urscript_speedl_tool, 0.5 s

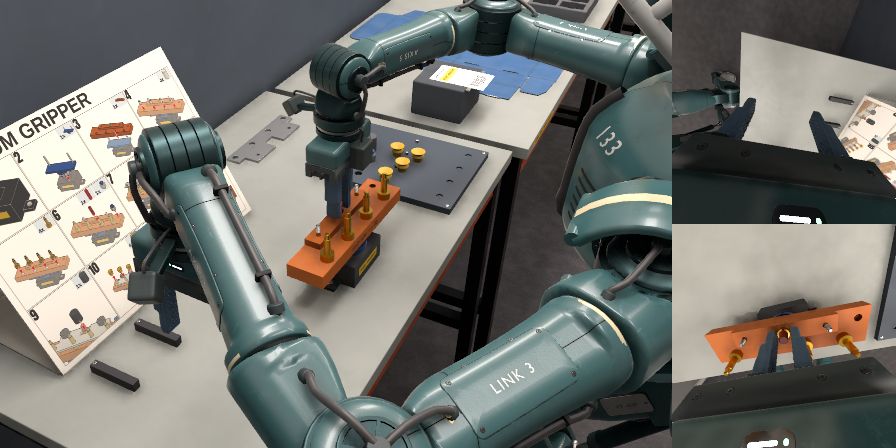R 4 601 854, 0 100 0, 46 0 89, 20. L -136 527 518, -2 100 -1, -88 -1 48, 76. Base. Camera 699, 0 60 80, 100 0 0

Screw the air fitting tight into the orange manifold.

speedl(in_tool([0.011, 0.039, -0.048, 0.00, 0.00, 0.15]), a=5) # right
rq_move(175) # right
speedl(in_tool([0.000, 0.000, 0.000, 0.00, 0.00, 0.00]), a=5) # left
rq_move(79) # left
set_base([0.000, 0.000, 0.000])
